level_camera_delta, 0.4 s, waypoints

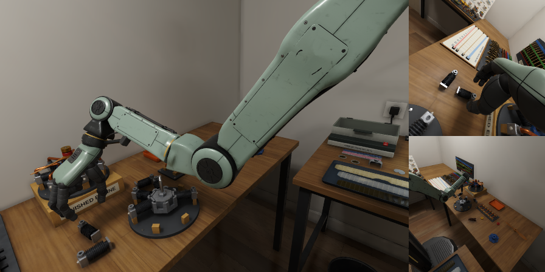R -341 377 467, 0 100 1, -68 1 -74, 57, tips 20 18 149, 31 94 150, 9 94 149, -13 48 80. Base. Camera 475, -2 38 93, 100 5 0

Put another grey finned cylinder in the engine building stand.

R486543490499481500501t500499500i500500500r500500499 B500500500
